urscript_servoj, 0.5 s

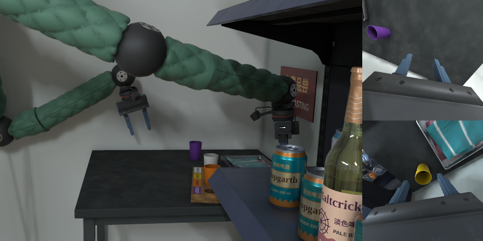R joints 66 17 -74 45 -118 76 -122, 1039 -185 898, 9 -5 -99, 50 87 0, 73. L joints 6 11 -9 117 11 -102 99, 669 225 916, 30 -4 -95, -95 9 -30, 53. Torso joints 876. Base. Camera 416 -1288 1228, 26 95 -18, 97 -26 3
servoj([1.1520, 0.2906, -1.2954, 0.7772, -2.0521, 1.3186, -2.1328]) # right
rq_move(86) # right
servoj([0.1019, 0.1969, -0.1595, 2.0410, 0.1990, -1.7860, 1.7206]) # left
rq_move(131) # left
set_torso([0.876])
set_base([0.000, 0.000, 0.0000])

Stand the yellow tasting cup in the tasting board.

servoj([1.1594, 0.2753, -1.3019, 0.7407, -2.0558, 1.3007, -2.1736]) # right
set_base([0.000, 0.000, 0.0005])
